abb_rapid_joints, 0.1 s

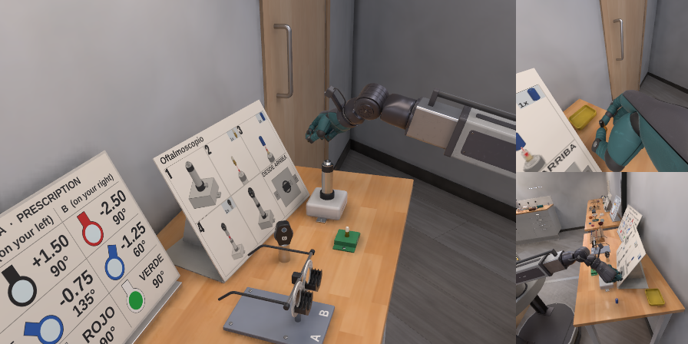R joints -9 104 76 -20 -54 87, 767 92 155, 56 44 -70, 56 -82 -6, 0, tips 18 37 104, 20 56 104, 7 33 75, -8 30 67, -17 31 60. Torso joints 510. Base. Camera 125 1097 646, 57 -70 -44, -79 -61 -5
MoveAbsJ [-9.5,103.6,75.7,-19.7,-53.6,86.7], vmax, fine, tool0;
g_MoveTo 0.0;
Set_thumb [17.6,37.1,104.1];
Set_index [19.5,56.4,103.6];
Set_middle [7.0,33.1,74.6];
Set_ring [-7.9,29.7,67.5];
Set_little [-16.7,30.9,59.5];
Set_torso [510.2];
Set_base [0.0,0.0,0.0];

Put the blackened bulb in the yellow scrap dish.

MoveAbsJ [-4.7,101.7,112.7,-6.3,-50.1,70.2], vmax, fine, tool0;
g_MoveTo 0.1;
Set_thumb [17.6,38.1,103.1];
Set_index [20.2,52.0,101.4];
Set_middle [7.0,32.9,75.9];
Set_ring [-8.8,29.5,67.1];
Set_little [-16.0,30.9,60.9];
Set_base [0.0,0.1,0.0];
